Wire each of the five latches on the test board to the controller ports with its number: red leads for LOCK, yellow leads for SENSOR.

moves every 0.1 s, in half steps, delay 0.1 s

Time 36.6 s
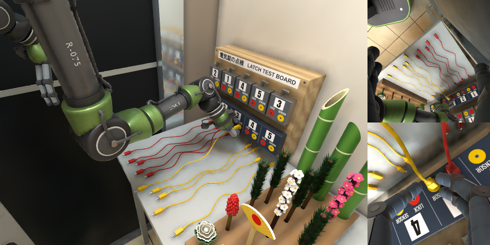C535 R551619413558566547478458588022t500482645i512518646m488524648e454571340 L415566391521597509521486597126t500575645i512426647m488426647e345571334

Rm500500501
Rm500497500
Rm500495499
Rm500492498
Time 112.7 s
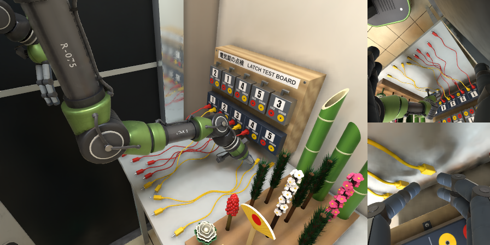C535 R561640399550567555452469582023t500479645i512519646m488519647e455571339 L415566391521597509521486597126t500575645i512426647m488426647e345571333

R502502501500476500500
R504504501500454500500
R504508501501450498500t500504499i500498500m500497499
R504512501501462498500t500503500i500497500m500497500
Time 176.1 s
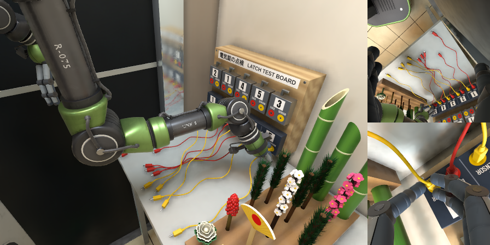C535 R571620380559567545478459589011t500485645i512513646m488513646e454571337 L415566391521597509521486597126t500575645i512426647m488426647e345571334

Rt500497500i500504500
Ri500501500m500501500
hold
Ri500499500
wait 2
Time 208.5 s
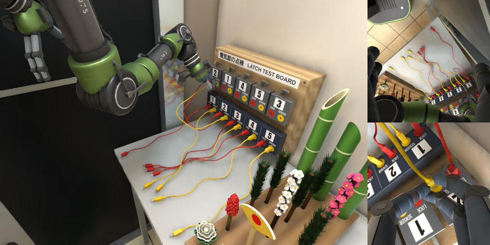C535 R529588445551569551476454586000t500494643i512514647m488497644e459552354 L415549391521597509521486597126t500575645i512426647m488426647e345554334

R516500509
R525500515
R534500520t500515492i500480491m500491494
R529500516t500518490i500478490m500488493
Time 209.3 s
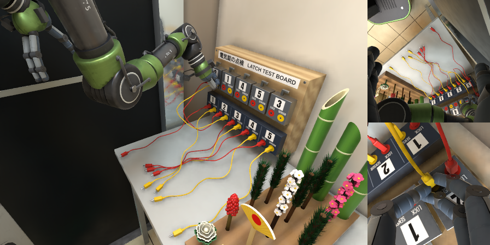C535 R533588447551570551476455586000t500495642i512513647m488494642e462550358 L414548391521597509521486597126t500575645i512426647m488426647e345554334

hold
Rt500526483
hold
hold
hold
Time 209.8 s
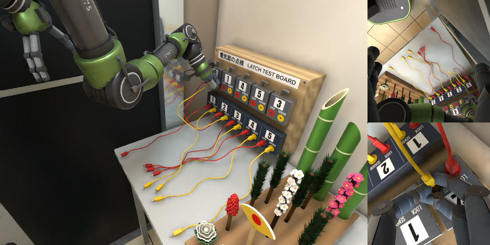C535 R533588447551569551476455586000t500495641i512514647m488492640e462550358 L414548391521597509521486597126t500575645i512426647m488426647e345554334

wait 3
R506498502
R501496498t500520488i500475488m500489493
R498496499t500507497i500491497m500496498
R497496503t500499500i500501500m500501500
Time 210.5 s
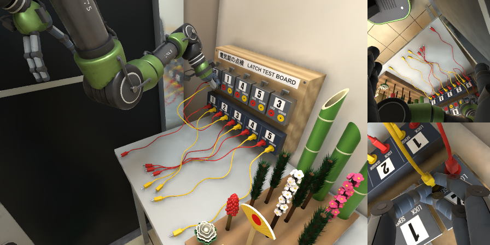C535 R533588447551569551476455586000t500495641i512514647m488492641e462550358 L414549391521597509521486597126t500575645i512426647m488426647e345554334

R497496503t500498500i500502500m500502500
Rt500498500i500503500m500503500
Rt500497500i500504500m500504500
Rt500493502i500504499m500518504
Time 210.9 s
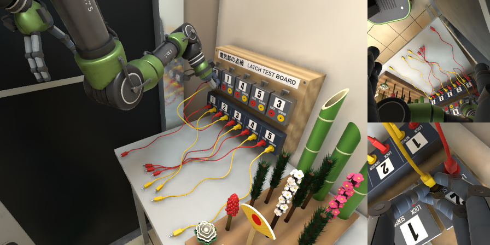C535 R533588448551569551476454586000t500492642i512517648m488493640e461550358 L415549391521597509521486597126t500575645i512426647m488426647e345554334

Rt500491503i500501499m500521505
Rt500490503i500499499m500522506
Rt500493502m500522507
Rm500522507
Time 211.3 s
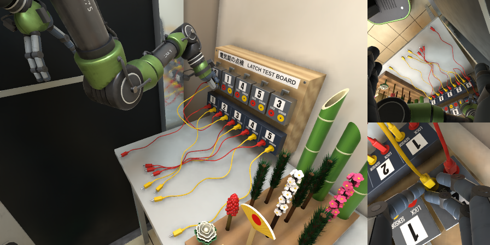C535 R533588448551569551476455586009t500484644i512519647m488502640e461550358 L415549391521597509521486597126t500575645i512426647m488426647e345554334

Rm500523507
R503498503t500500501m500524508
R496498501499502496500m500524508
R488498497496506491500m500525508
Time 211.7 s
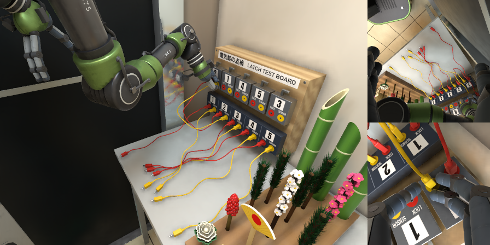C535 R532588447551569551477455586015t500481645i512518646m488508642e461551357 L414548391521597509521486597126t500575645i512426647m488426647e345554334

R481500495495508488500m500526507
R479502492495508486500m500522505
R485502494
Rm500509501
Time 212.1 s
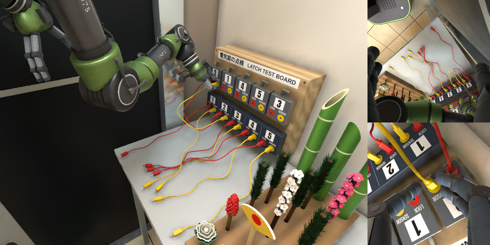C535 R529589446558567547477458588026t500481645i512518646m488530650e459551356 L415549392521597509521487597126t500575645i512426647m488426647e345554334

Rm500501500
Rm500497499
Rm500493499
Rm500488498
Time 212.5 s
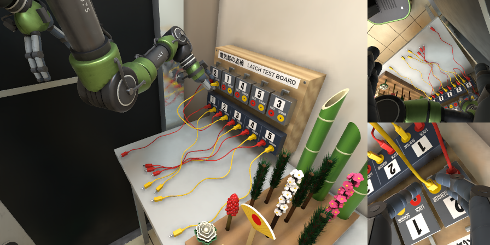C535 R529589446559566546477459588027t500481645i512518646m488533650e459551356 L415549391521597509521486597126t500575645i512426647m488426647e345554334

R495498495498502499500m500488497
R493498494t500504500i500496500m500490498
R493498494t500505500i500495500m500491499
Rt500505500
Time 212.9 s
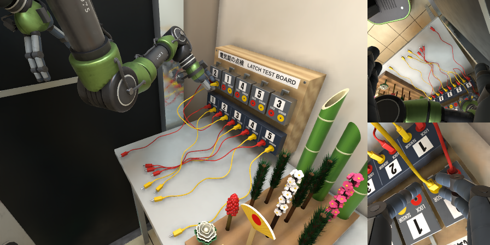C535 R528589445560567545478460589017t500483646i512516646m488519647e458551356 L415549391521597509521486597126t500575645i512426647m488426647e345554334

R497500497t500505500i500495500m500494499
Rt500505500i500495500m500494499
Rt500505500i500495500m500494500
Rt500505500i500495500m500495500
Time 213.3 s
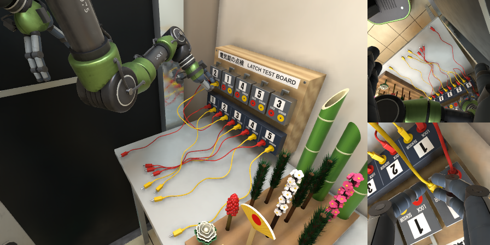C535 R528589445560567545478460589007t500489646i512511647m488513647e458551356 L415549391521597509521486597126t500575645i512426647m488426647e345554334

Rt500500499i500495500m500494500
Rt500499499i500498500m500493499
Rt500506498i500497499m500495498
Rt500514494i500492496m500490495
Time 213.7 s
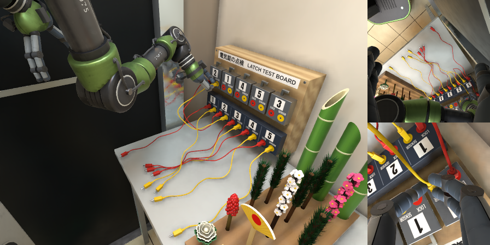C535 R528589445560566545478460589003t500489645i512508647m488511648e458551356 L415549391521597509521486597126t500575645i512426647m488426647e345553333

Rt500521490i500486492m500484491
Rt500516492i500488494m500486493
R501502498t500509496i500491496m500491497
R504502501t500504499i500494497m500496499
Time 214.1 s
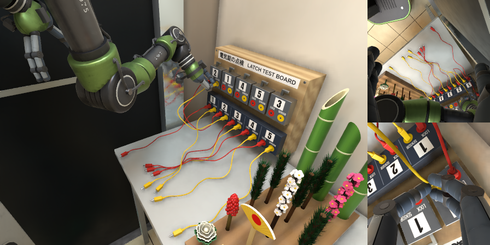C535 R528588445560566545478460589000t500495644i512508647m488507645e458551356 L415549391521597509521486597126t500575645i512426647m488426647e345554334

R508502502t500502500i500496498m500498500
R514502504
R519500507
R523500513
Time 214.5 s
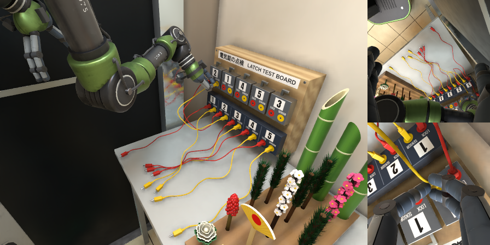C535 R528589445560566545478460589000t500494644i512508647m488507645e458551356 L414549391521597509521486597126t500575645i512426647m488426647e345553334

R527500516
R530500519
R532500519
R529500516
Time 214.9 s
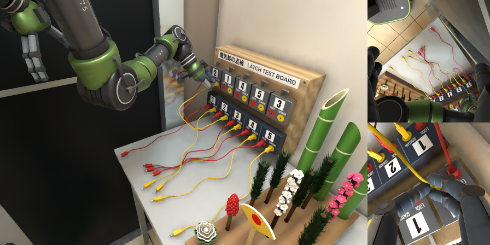C535 R529588446559567545478460589000t500494644i512508646m488506645e459551358 L414548391521597509521486597126t500575645i512426647m488426647e345553334

hold
R529502514
hold
hold
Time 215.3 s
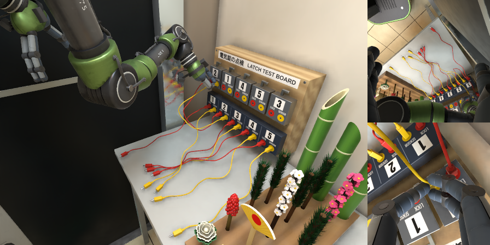C535 R529588446559568545478461589000t500493644i512507646m488506645e460550358 L414548391521597509521486597126t500575645i512426647m488426647e345554334

R515500506
R504498501
R502498501t500500499i500499499m500502500
Rt500493501i500505500m500507501
Rt500488501i500509500m500511501
